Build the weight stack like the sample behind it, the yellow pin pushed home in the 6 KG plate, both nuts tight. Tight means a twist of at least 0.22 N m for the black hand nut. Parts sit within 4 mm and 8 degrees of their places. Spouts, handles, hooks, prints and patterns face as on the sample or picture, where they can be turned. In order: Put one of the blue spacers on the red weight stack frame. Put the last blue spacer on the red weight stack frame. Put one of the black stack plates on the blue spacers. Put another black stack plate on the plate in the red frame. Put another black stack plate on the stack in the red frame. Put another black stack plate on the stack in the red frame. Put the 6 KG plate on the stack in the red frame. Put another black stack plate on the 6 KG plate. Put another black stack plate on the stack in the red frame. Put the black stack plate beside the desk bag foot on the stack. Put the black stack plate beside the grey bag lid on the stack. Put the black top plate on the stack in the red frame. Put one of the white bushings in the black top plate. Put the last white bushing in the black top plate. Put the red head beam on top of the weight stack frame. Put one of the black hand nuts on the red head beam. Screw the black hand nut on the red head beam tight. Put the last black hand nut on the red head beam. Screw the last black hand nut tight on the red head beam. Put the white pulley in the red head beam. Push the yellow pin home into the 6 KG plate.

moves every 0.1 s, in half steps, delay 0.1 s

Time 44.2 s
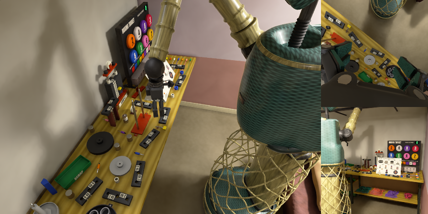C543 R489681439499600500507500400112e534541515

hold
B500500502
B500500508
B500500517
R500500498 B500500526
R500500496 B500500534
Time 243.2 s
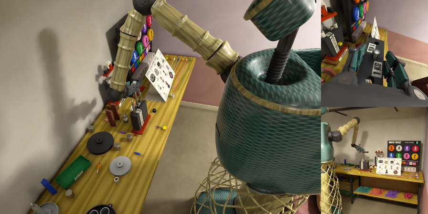C543 R445705516525546585596501471055e482575496

R502524494
R502530496e482528499
R502530498e482530501
R502530498
R502530496
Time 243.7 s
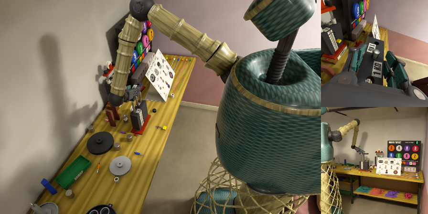C543 R445714516526545585596500471055e478582496

R502530494
R502528494
R502532494e484532497
R502534496e484536499
R502538498
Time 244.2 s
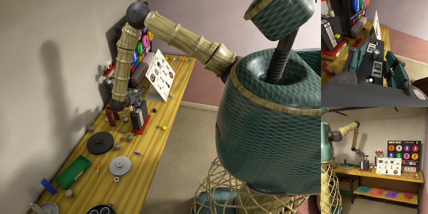C543 R445724516526545586596500471056e473590494

R500542496
R500546494
R500546496e480546495
R502542498e482544495
R502542498e484542495
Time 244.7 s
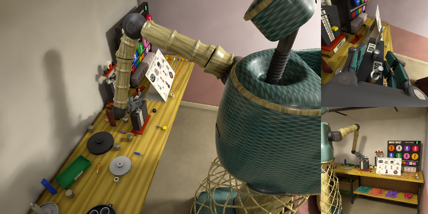C543 R445738516526545585596500471056e468601493

R500534496e486534491
R500522494e489524487
R500506496e494512494
R502498496e496504494
Re498500496
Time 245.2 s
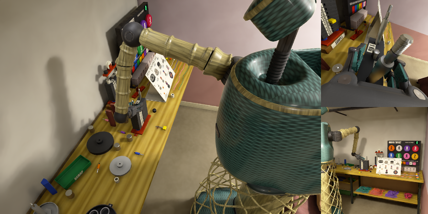C543 R445747516526545585596500471056e465610492

hold
hold
R502498498500500500520
hold
hold
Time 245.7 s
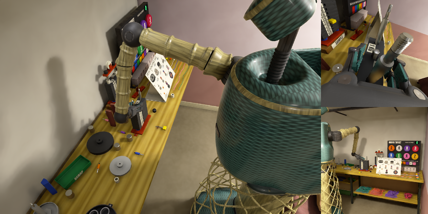C543 R445747516526545586596501471059e464610492

hold
R498498492
R493492476
R485478445500498500500
R476462415498496500500e492474454
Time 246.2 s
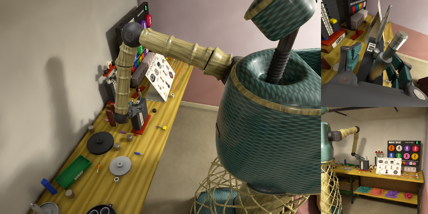C543 R444747513526545586596500471076e464609490

R469448392498492500476e495464446
R467438384498488500500e499454442
R468440382496484502500e501452438
R468446378494480502500e501456436
R468466376494478500500e497472434
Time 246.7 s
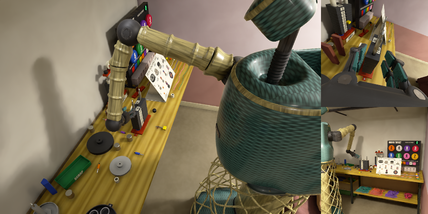C543 R436733486517547586598501480052e463599476

R468496378494476500500e490496425
R472532383494476500500e482524425
R473562387492478500500e476550425
R477584395492480500500e474570423
R481596403494480500500e476580425
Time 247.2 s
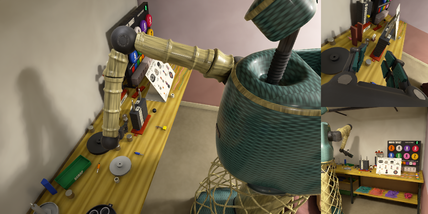C543 R428736454499553585600500502052e459601456

R482600405494480500500e479586427
R482602407494480500500e485586429
R481596403492476500500e491582430
R479586395490472500500e497572428
R479574393490470500500e501566432
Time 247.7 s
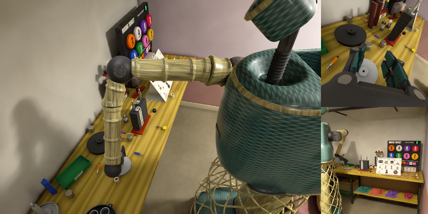C543 R422761428484557581598499520052e454624435

R479564397490470500500e505556438
R482556421492474500500e506544452
R490546457494484500500e503538474
R495530486
R498514498498498500500
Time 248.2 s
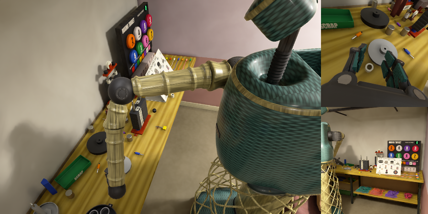C543 R417778405467562571591500541052e455638421

hold
hold
hold
hold
R500500502
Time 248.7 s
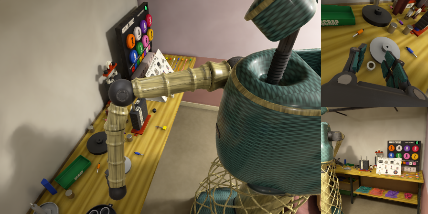C543 R417780404467563570591501542052e455640420

R500500504
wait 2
R500500500
hold
R500502500
R500514500
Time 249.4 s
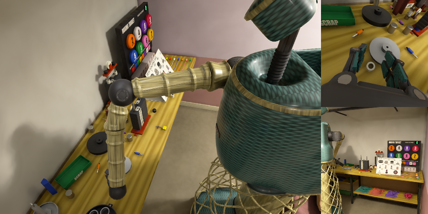C543 R417780405467563570591501542052e455640421

R502528498
R502540498
R502544498e502540498
R500536500
R500524500
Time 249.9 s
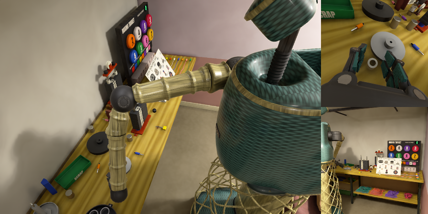C543 R417789405467563571591500542052e455647419

R500510500
R502504498
hold
R500500500500500498460
R500500500500500498460
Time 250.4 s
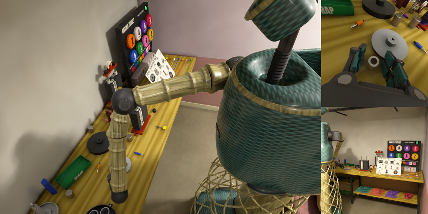C543 R417791405467563571591501542052e455650418

R500500500500500500460
R500500500500500500460
hold
hold
hold
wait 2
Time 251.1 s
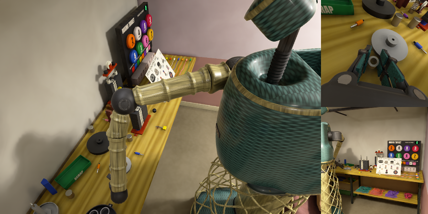C543 R417791405467563571591500542026e455650419

hold
R502498498
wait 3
R500484502
R502466508
R507440528e491436530
